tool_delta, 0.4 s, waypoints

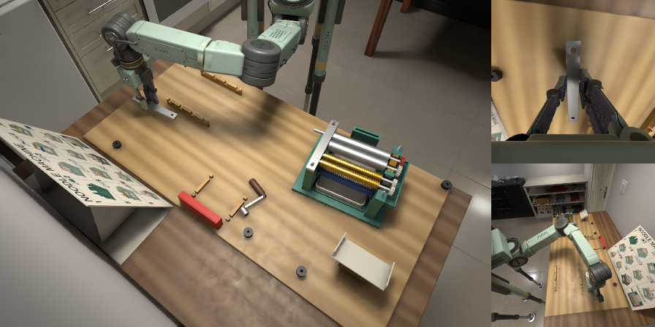R -333 732 728, 0 100 -1, 52 1 85, 21. Base. Camera 795, -3 83 55, 100 3 0

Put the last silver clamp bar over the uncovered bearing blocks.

R357508461499500464479 B500500500
